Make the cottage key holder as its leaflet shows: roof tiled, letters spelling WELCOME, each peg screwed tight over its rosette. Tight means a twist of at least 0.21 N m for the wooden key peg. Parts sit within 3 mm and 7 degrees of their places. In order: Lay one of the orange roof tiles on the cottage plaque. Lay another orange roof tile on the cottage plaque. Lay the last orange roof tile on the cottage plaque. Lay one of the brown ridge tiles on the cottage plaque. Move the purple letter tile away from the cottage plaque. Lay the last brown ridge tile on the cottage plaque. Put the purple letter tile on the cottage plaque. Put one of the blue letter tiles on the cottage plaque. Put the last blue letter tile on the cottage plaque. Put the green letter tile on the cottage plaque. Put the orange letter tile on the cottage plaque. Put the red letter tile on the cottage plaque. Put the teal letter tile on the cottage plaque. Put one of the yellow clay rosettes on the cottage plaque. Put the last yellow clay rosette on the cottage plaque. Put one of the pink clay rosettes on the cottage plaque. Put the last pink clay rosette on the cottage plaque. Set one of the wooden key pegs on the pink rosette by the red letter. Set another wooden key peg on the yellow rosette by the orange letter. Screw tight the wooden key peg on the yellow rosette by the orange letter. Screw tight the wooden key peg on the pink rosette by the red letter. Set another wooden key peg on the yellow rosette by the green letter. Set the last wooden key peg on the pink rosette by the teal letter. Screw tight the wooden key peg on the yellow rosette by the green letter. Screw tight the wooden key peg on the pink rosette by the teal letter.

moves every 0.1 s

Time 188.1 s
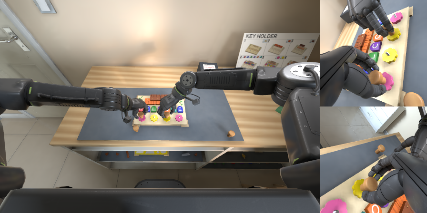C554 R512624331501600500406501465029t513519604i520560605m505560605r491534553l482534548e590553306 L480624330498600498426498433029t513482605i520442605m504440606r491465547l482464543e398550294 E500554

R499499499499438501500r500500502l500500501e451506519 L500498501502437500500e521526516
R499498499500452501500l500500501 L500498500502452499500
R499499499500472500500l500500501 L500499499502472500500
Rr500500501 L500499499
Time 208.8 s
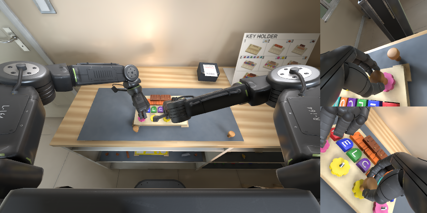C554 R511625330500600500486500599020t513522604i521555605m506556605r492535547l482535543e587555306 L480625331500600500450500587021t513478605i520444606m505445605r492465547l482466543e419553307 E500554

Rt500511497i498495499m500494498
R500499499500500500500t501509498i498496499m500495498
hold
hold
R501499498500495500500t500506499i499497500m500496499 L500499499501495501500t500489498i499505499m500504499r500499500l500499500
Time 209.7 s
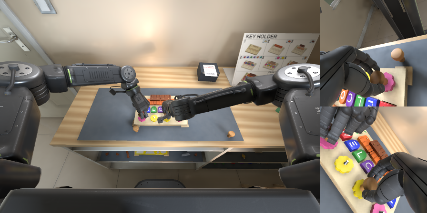C554 R511625330501600499461501592024t513520605i520557605m506558606r492536547l482535543e591553305 L480625331499600500430499572024t512480605i520443606m505444605r492466548l482466543e414552305 E500554

R501499498500435501500t500497500i500502500m500502500 L498500499500434500500t501502500i500497500m500497500
R501498499500440502500t500498500e497457499 L499499499500440499500t501503500i500497500m500497500e471479479
R501497499500449502500m500500499e483456504 L499498499500449498500
R500497501500461502500e479464506 L500498499501460498500e488482489
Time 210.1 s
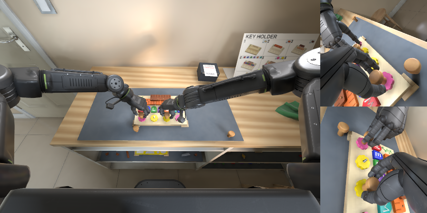C554 R512626330502600499415502553029t513518605i520559605m506561606r492536547l482535543e592540304 L479625331498600500402498518029t513482605i520440606m505440606r492466548l482466543e404546299 E500554

R500496503501472502500 L500498498501469499500t500500499r500500502l500500501e491488492
R500497503501476501500 L501499498501474499500r500501505l501501504e495492495
R500498500501476501500r500500501l500500501 L501499498500476500500t500499500m501500500l500500504e499492498
R501499498500475501500i500501500r500500503l500499503 L501499499500476500500l500500502e499494498
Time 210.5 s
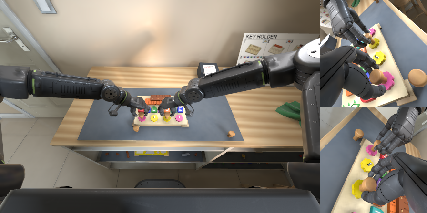C554 R512624331501600500402501517028t513518605i520559605m506560605r492536547l482535543e591539304 L479625331499600500402499479030t513482604i520440606m505440606r492467552l482467546e402542297 E500554

R501500498500475501500r500499503l500498505 L501499499500476500500r500500502l500500501e495502496
R501500499500471501500r500498505l500499503 L501499498500472500500r500500502l501501502
R500499499500465500500t499500500r500499503 L501499498500465500500
R499499499500456500500r499501503l501500501e483528508 L501500499501455500500
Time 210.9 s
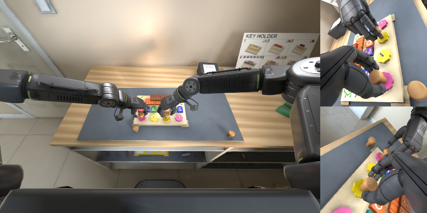C554 R512624330500600500401500486029t513518605i520560605m506560605r492534552l481534547e593550304 L479625330499600499413498451030t513482605i520440606m506440606r492467554l482467548e399544295 E500554

R499499499500447500500r500500502 L500499501502446500500r500500501l500500501
R499500499500440501500r500500502l500500501e458516518 L500498501503438500500
R500499499500436501500l500500501e450506519 L500497501503435499500e520528515
R500499499500450500500l500500501 L501497500503449499500
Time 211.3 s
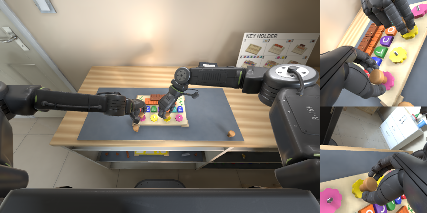C554 R512624330500600500428500430029t512518605i520560605m506560605r492535554l482533548e583556308 L479624331499600499459498409030t513482605i520440606m506440606r492467555l482467549e400556295 E500554

R500499498500470500500r500499501l500500501 L501498500502469499500
Rl500500501
hold
R501499499500499499500 Ll500500501
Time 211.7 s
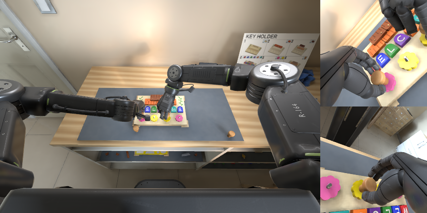C554 R511624330499600500449499414029t512518605i520560605m506560605r492534555l482533549e577556310 L480624331500600500485500401030t513482605i520440606m506440606r492467555l482467549e404558298 E500554

Rl501499501
L500500499
R500500499
R500500499500501500500t500505500i500495500m500496500 L500500499500501501500t499494500i500507500m500505500
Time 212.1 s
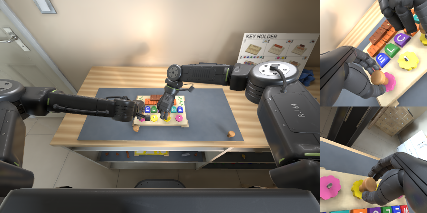C554 R512624330500600499449500414029t512518605i520560605m506560605r492534556l482532550e576556311 L479625331500600500485500401029t513482605i520440606m506440606r492467555l482467550e404558298 E500554

R500500499501504500500t500506500 L500500498500504501500m500506500
R501500499501513500500t500506500i500494500m500496500e510496497 L500500499500514500500t500494500i500507500m500506500
R501500499501532500500t500500499i500495500m500496501 L500500498499532500500t500497499i499504499m500501499
R501500499501549500500t501503499i500498499m500499500e535489488 L501500498499549500500t501492498i499506498m500503498l500500499e480479486
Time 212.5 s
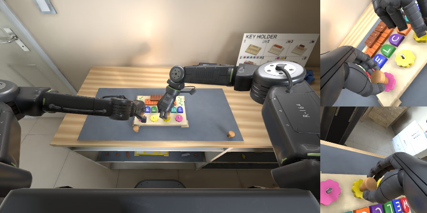C554 R512625330501600500433501426023t511520605i520555606m506556606r492534556l482532550e579555310 L479625331499600500466499406023t513478605i520443606m506444606r492467555l482467550e402557296 E500554

R501499499500558500500t502509498i499497499m500497499r500500499l500501499 L500500497499558500500t501487496i498509497m499505497r500500498l501500498
R501499500500558501500t503515497i499495498m499495497r500500497l500500498 L501500497499558499500t501486496i499510497m499507498
R500498500500552502500t502516496i499493498m499493497 L500499498500552499500i499511497m500508498r500500497l501500498
R500499499500545502500t502514496i499492498l501500498e513472493 L500499499500544498500t502489497l500500498e508475506
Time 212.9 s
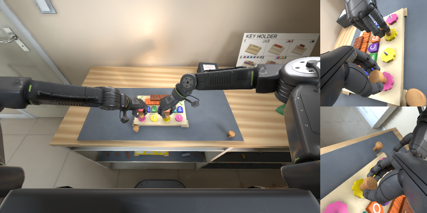C554 R512625330501600500402501479021t513523604i521556605m505556605r492533553l482533548e591549305 L479625330498600499417498444020t511476604i521444606m505443605r492467553l483467548e398547294 E500554

R500498499500536502500r500500498l501500498 L500498500501535498500m501509497r500500498l500500498e504493503
R500499499501531501500r500500498e495467500 L500499500500530499500r500500498l500500498e501508500
R499499499501529500500r500500498l500500498e486464502 L500499499500529499500
R500499499500529500500e476460504 L500499498500529500500t502487496m500507497r500500498l500500498
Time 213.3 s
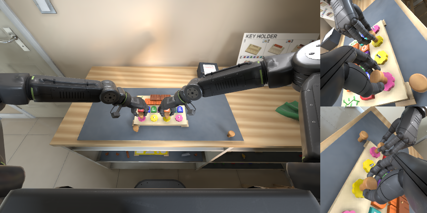C554 R512625331501600501401500515020t513523604i521556606m505556605r492533551l483533546e590539305 L479625331499600500403499476020t513477604i521444606m505444605r492467550l482467546e399547295 E500554

R500499498499526500500r500500498l500500498e487477502 L500499498500528499500
R499499497499526501500 L500499498499528499500
R499500497499532500500 L500499498499533500500m500507498r499499499l500499499
R500499498501542500500t502511497i498493498m500495498r500501498l500501499 L501499498499542500500
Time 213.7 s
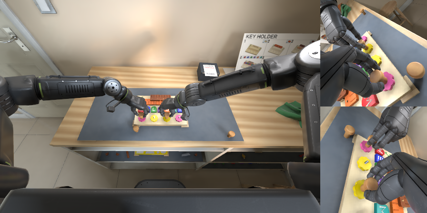C554 R511625330501600499411501545020t510523604i520555605m505556605r492533549l482533544e591538304 L479625331499600500400499510020t513477604i521444606m505444605r492466549l482467544e400552295 E500554

R501499500501554500500t504513497m500494498e517556494 L501499497500552500500e514515509
R501499501502562500500t505513497i498493498m500493497 L500499497499560499500r500499499l500499499e539511527
R501499501502567501500r499501499l500501499e481535509 L500499498499565499500e548502531
R501499500502563501500e468520515 L501499499499563500500e551491530
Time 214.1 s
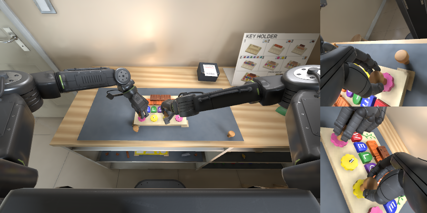C554 R511625330500600499458501591020t513522604i520555606m505556604r492534548l482534543e594553303 L479625331500600500427500569020t512478604i521446606m505444605r492465548l482465543e410556302 E500554

R501499499502545501500 L501499499499544500500
R500499499501525500500 L500499498500524500500e523492512
Li498507498m500505498r500499499
Rt500509498i499494498m501496499r500501500l500501500
